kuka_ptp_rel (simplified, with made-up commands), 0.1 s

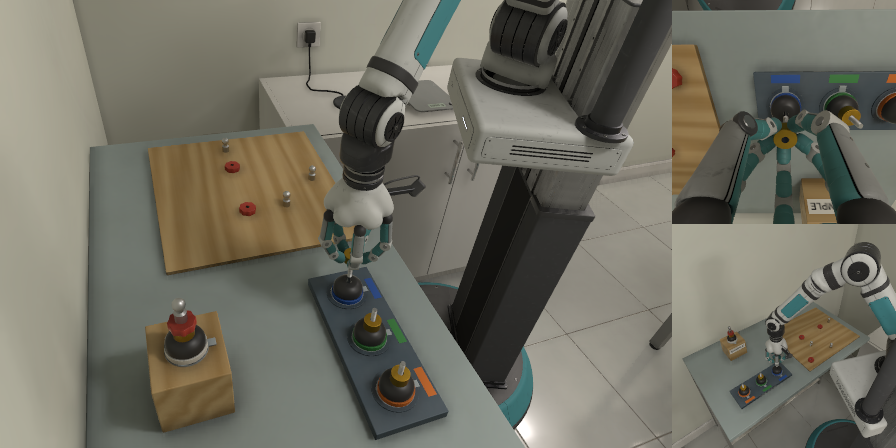R joints -52 32 111 0 37 -6, 366 395 114, 0 0 -100, 52 85 0, 21, tips 0 -18 146, 19 -6 146, 12 15 146, -11 14 147, -16 -5 147. Torso joints 777. Base. Camera 410 992 668, -2 -77 -64, -100 -5 8

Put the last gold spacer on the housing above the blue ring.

PTP_REL {A1 -0.06, A2 0.02, A3 0.07, A4 0.00, A5 -0.08, A6 0.05}
GRIP(6.5)
